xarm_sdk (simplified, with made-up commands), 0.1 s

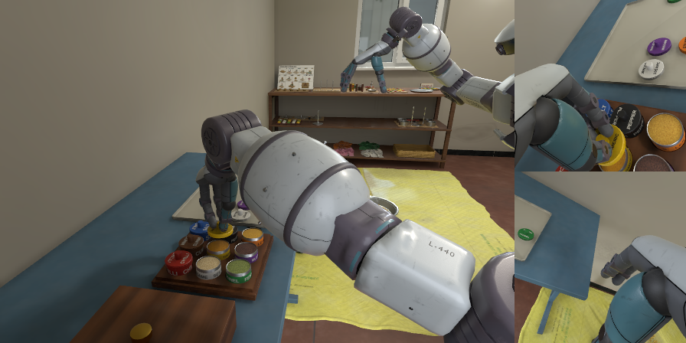R 590 -363 1117, 0 0 -100, 100 0 0, 119, tips 21 -14 152, 30 130 154, 6 130 155. L 788 396 903, 0 0 -100, -84 54 0, 4, tips 21 -45 153, 34 -68 155, 9 -69 154. Base. Camera 439 960 1265, 39 -85 -35, -91 -40 -2
right.set_servo_cartesian([590.3, -363.2, 1117.4, 179.9, 0.0, 90.0])
right.set_gripper_position(850)
right.move_thumb(21.3, -13.5, 151.9)
right.move_index(30.0, 129.6, 153.6)
right.move_middle(5.7, 130.2, 154.5)
left.set_servo_cartesian([788.0, 395.8, 903.3, 179.9, -0.3, -122.4])
left.set_gripper_position(27)
left.move_thumb(21.4, -44.7, 152.6)
left.move_index(33.7, -68.4, 154.8)
left.move_middle(8.5, -69.1, 153.9)
base.move(0.0, 0.0, 0.0)

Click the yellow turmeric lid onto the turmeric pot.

right.set_servo_cartesian([590.7, -363.5, 1117.1, 179.9, 0.0, 90.0])
left.set_servo_cartesian([789.9, 407.7, 898.3, 179.8, -0.1, -122.3])
left.set_gripper_position(0)
left.move_thumb(22.5, -57.5, 148.6)
left.move_index(31.8, -61.6, 151.7)
left.move_middle(8.0, -63.9, 152.0)
